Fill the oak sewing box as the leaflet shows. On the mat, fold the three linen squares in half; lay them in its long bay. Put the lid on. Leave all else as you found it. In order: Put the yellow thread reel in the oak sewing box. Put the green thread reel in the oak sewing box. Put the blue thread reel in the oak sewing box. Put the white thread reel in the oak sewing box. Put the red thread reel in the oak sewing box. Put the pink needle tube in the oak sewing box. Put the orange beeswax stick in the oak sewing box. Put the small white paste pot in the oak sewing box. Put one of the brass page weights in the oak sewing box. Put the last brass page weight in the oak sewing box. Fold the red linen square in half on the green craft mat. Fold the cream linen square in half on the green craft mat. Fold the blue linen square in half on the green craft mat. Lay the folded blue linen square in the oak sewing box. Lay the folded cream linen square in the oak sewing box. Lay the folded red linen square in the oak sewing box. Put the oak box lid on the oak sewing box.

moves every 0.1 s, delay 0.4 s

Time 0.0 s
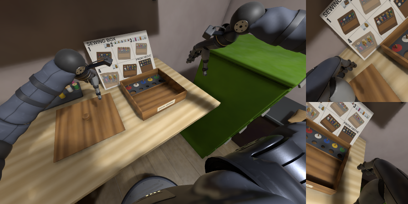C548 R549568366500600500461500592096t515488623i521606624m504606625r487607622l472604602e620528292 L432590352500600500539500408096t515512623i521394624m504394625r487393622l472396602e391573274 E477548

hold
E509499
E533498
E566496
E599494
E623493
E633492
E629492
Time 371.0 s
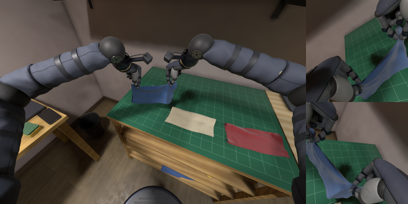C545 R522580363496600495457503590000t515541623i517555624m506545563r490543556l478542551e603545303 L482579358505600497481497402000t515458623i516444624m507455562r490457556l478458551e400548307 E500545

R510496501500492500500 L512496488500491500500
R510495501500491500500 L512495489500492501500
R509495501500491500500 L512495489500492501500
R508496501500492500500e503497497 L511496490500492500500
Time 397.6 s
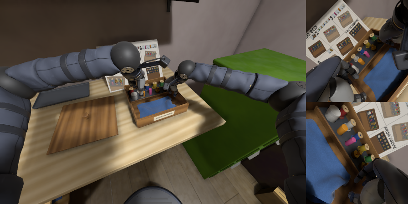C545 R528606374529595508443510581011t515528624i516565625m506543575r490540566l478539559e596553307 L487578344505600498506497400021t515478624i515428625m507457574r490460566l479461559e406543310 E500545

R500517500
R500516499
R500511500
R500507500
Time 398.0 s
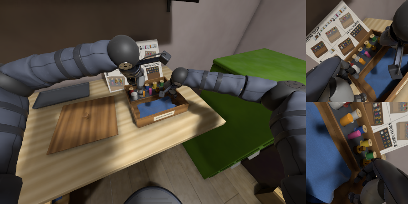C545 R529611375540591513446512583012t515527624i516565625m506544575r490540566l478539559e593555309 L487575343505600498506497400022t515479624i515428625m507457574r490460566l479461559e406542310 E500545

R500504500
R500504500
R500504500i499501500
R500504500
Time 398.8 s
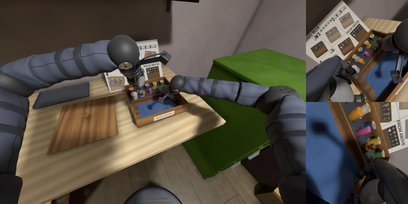C545 R529620375540591513446512583012t515527624i515565625m506544575r490540566l478539559e592559310 L487575343505600497506497400022t515479624i515428625m507457574r490460566l479461559e406542310 E500545

R500499506
R499499506i500502501
R499500506
R499500506
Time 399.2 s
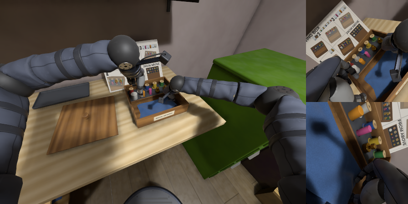C545 R529620377540590513446512583012t515527624i515565625m506544575r490540566l478539559e591559310 L487575343505600497506497400022t515479624i515428625m507457574r490460566l479461559e406542310 E500545

R500500506
R500500506
R500500506
R500501506
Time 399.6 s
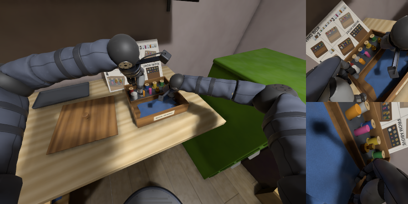C545 R529620380540591513446512583012t515527624i515566625m506544575r490540566l478539559e590558311 L487575343505600497506497400022t515479624i515428625m507457574r490460566l479461559e406542310 E500545

hold
hold
R500500500i499503500
hold
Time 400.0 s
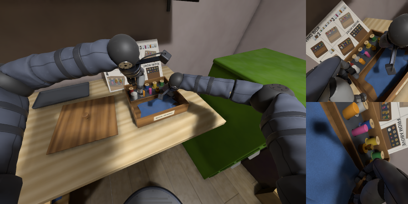C545 R529620382540591513446512583013t515527624i515566626m506543575r490540566l478539559e589558311 L487575343505600497506497400022t515479624i515428625m507457574r490460566l479461559e406542310 E500545

hold
hold
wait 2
Ri500501500
hold
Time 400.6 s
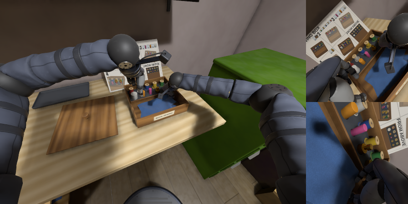C545 R529620383540591513446512583013t515527624i515567625m506544575r490540566l478539559e588559312 L487575343505600497506497400022t515479624i515428625m507457574r490460566l479461559e406542310 E500545

hold
Ri500500501
R500498500
R500495500
R500493500i500499499
R500492500i500499499
R500492497499500501500
R500491491497500503500
R500491488496500505500 L500500500
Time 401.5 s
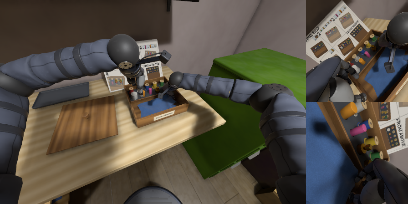C545 R529619383540590513446512583013t515527624i515568626m506543574r490540566l478539559e588558311 L487575343505600497506497400022t515479624i515428625m507457574r490460566l479461559e406542310 E500545

R501491487496500506500
R500492486496500505500
R500492486496501505500
R500492487496500505500
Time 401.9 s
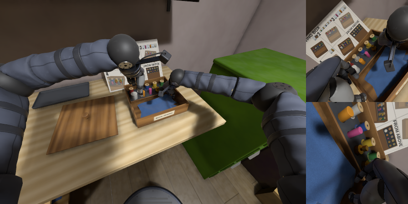C545 R529616381539592512445512583013t515527624i515566625m506543575r490540566l478539559e590557311 L487575343505600497506497400022t515479624i515428625m507457574r490460566l479461559e406542310 E500545

R500492487496500505500
R500491487496500505500e509495495
R501491486496500506500e510496494
R500494489497500505500e507497496
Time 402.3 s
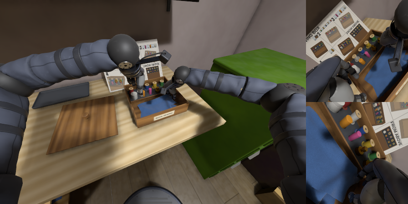C545 R528612375531595506445513582013t515527624i515566625m506543575r490540566l478539559e594556309 L487575343505600497506497400022t515479624i515428625m507457574r490460566l479461559e406542310 E500545

R500498495498500502500
hold
hold
hold
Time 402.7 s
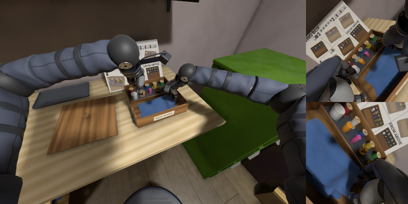C545 R528609369523597501443513581013t515527624i515566625m506543575r490540566l478539559e599555306 L487575343505600497506497400022t515479624i515428625m507457574r490460566l479461559e406542310 E500545

hold
R496505499
R492511499
R490514499
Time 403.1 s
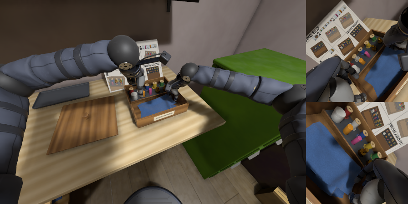C545 R528608368522598500443513581013t515527624i515566625m506543575r490540566l478539559e600555305 L487575343505600497506497400022t515479624i515428625m507457574r490460566l479461559e406542310 E500545

R491513499
R491513499
R492512499
R495509500
R498507500
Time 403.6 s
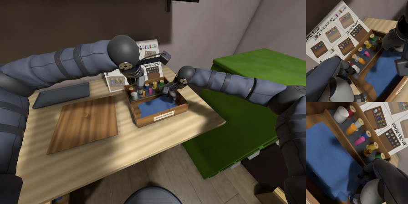C545 R525612368522598499443513581013t515527624i515566625m506543575r490540566l478539559e598556307 L487575343505600497506497400022t515479624i515428625m507457574r490460566l479461559e406542310 E500545

R500505500
R500505499
R500505500
R500505499
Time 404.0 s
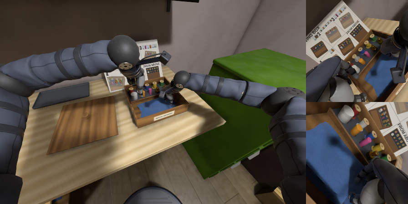C545 R522617367522598499443513581013t515527624i515566625m506543575r490540566l478539559e595559308 L487575343505600497506497400022t515479624i515428625m507457574r490460566l479461559e406542310 E500545

R500503498
R499501495
R499500494
R500500494
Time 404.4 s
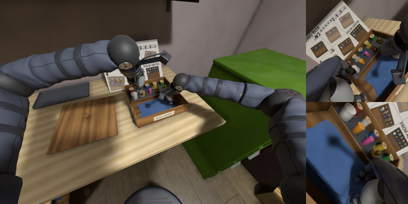C545 R522620368522598500443513581013t515527624i515566625m506543575r490540566l478539559e595561308 L487575343505600497506497400022t515479624i515428625m507457574r490460566l479461559e406542310 E500545

R500500494
R499500494
R499500495
R499500495
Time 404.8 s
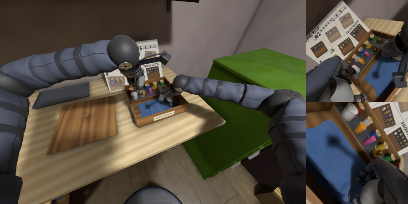C545 R522620366522598500443513581013t515527624i515566625m506543575r490540566l478539559e596561308 L487575343505600497506497400022t515479624i515428625m507457574r490460566l479461559e406542310 E500545

R499500494
R500500494
hold
hold
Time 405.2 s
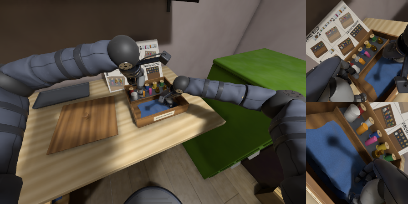C545 R522620363522598500443513581013t515527624i515566625m506544575r490540566l478539559e597561307 L487575343505600497506497400022t515479624i515428625m507457574r490460566l479461559e406542310 E500545

hold
hold
R499496500
R500492500
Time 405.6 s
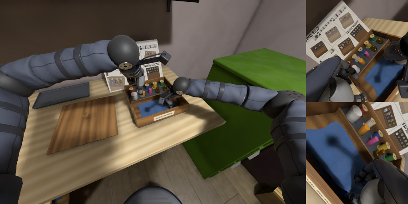C545 R522620362522598500443513581013t515527624i515566625m506544575r490540566l478539559e597561307 L487575343505600497506497400022t515479624i515428625m507457574r490460566l479461559e406542310 E500545

R500490500
R500489500t500499500i500501500
R503484501501500503500e506491497
R507477503502499506500t500498500i500502500
R509474503502498507500
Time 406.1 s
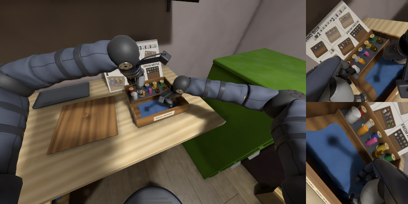C545 R522618362522598500443513581013t515527624i515566625m506544575r490540566l478539559e597560307 L487575343505600497506497400022t515479624i515428625m507457574r490460566l479461559e406542310 E500545

R509474503501498507500t500498500i500502500
R509475504501499508500
R509473504502499507500t500498500i499502500
R509469503501499505500
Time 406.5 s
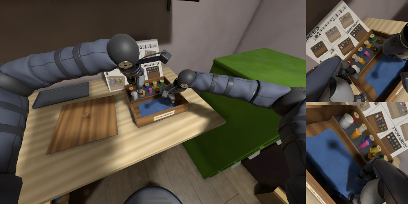C545 R523610362516599502442508581015t515526624i515568625m506544575r490540566l478539559e600556305 L487574343505600497506497400022t515479624i515428625m507457574r490460566l479461559e406542310 E500545

R509465502499500504500t500498500i500502500e507485494
R509464502498500503500
R509463502498500502500t500498500i500502500
R509464501497500502500
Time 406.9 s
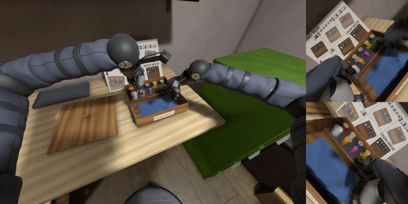C545 R526598364506600504440500580018t515524624i515570625m506544575r490540566l478539559e606554301 L487574343505600497506497400022t515479624i515428625m507457574r490460566l479461559e406542310 E500545

R509466502498500502500
R506478501
hold
hold
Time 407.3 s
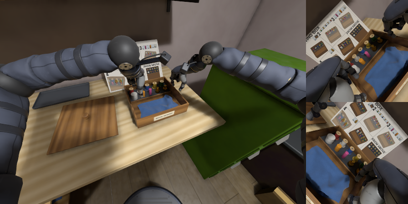C545 R530584365502600502440500580020t515522624i515572625m506544575r490540566l478539559e609549299 L487575343505600497506497400022t515479624i515428625m507457574r490460566l479461559e406542310 E500545

hold
hold
hold
R499500501
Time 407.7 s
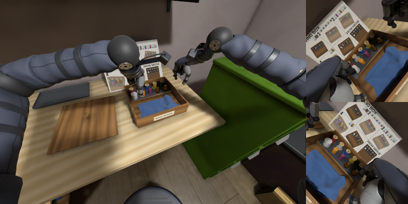C545 R532576365500600500440500580021t515522624i515572625m506544575r490540566l478539559e609546298 L487575343505600497506497400022t515479624i515428625m507457574r490460566l479461559e406542310 E500545

hold
hold
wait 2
B499500496
B496500489
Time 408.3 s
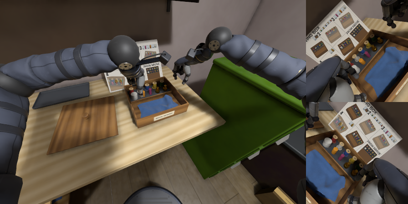C545 R532576365500600500440500580021t515522624i515572625m506544575r490540566l478539559e608546298 L487575343505600497506497400022t515479624i515428625m507457574r490460566l479461559e406542310 E500545

R501500499 B494500480
B491500471
B489500463
R501500499 L501499500 B486501456
L501499500 B484501449
